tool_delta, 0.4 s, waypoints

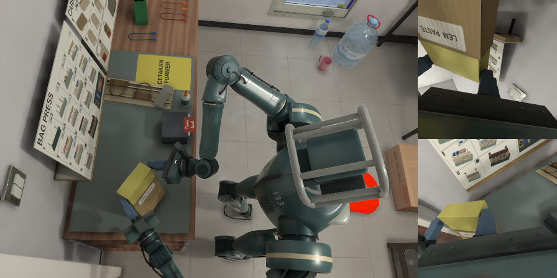R -74 1018 335, -86 49 16, 27 17 95, 0. L -153 1025 209, -61 -14 78, -78 -5 -62, 0. Base. Camera 1259, 11 91 40, 99 -12 0

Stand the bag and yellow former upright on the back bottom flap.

R486488474501519494500 L494485473501480506500 B500500500
